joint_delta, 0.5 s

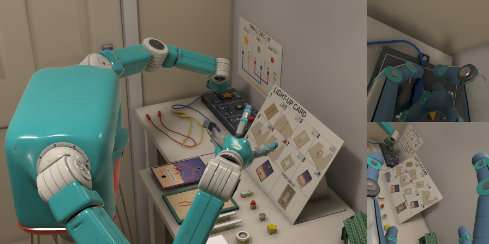R joints 36 46 8 118 106 -66 78, 438 -194 432, 32 94 -11, 94 -33 -12, 126, tips 0 -73 123, 72 0 123, 0 72 123, -72 0 123. L joints 50 70 -72 45 51 -61 -84, 452 801 66, 1 71 -70, 0 70 71, 0, tips 0 18 123, 17 0 123, 0 17 79, -16 0 123. Torso joints 459. Base. Camera 290 -1390 1159, 1 87 -50, 100 -2 -2

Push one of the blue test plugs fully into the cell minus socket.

R503502500499501500503500 L513486458516504496542500t500500500i500500500m500500500r500500500 T498
